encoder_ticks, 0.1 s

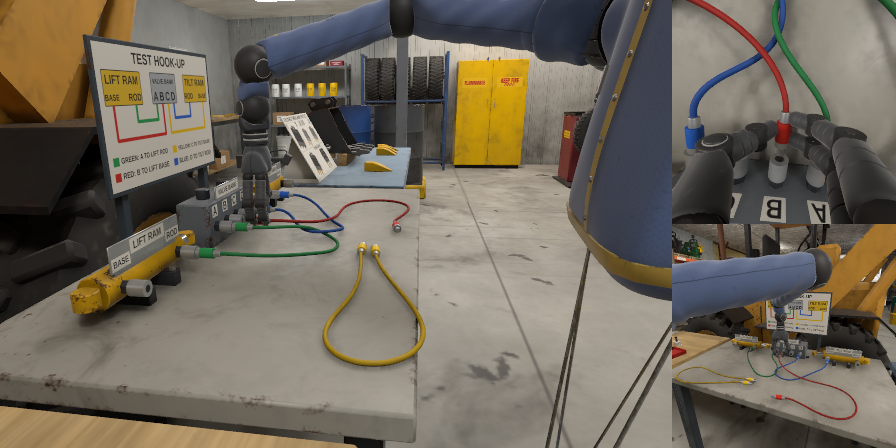R joints 106 36 -119 92 -71 12 43, 837 -269 62, -1 0 -100, -19 98 0, 12, tips 0 -19 175, 15 15 177, -15 16 177. Torso joints 680. Base. Camera 332 758 354, 28 -92 -27, -96 -28 -2
3250,2459,696,3090,1245,2185,2543,12,0,-19,175,15,15,177,-15,16,177,680,0,0,2048

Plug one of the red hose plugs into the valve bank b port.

3248,2455,697,3080,1244,2189,2544,0,0,14,157,15,-11,164,-15,-11,164,680,0,0,2048
